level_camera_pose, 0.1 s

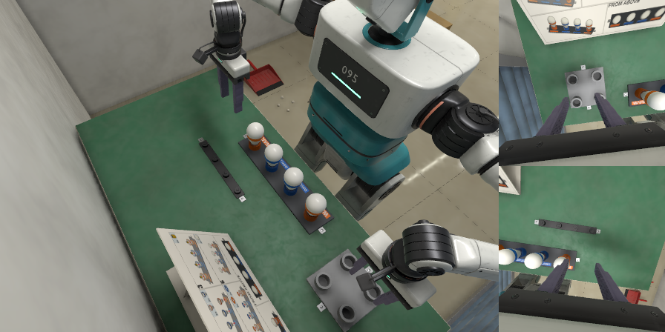R -45 658 644, 1 100 -1, -54 1 84, 64. L 267 701 137, 0 100 0, -54 0 84, 64. Base. Camera 848, 1 85 53, 100 -1 0
R489665411501600499446501584064 L567675284500600500446500584064 B500500500

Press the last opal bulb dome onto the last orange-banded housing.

R480665420500600500446500584064
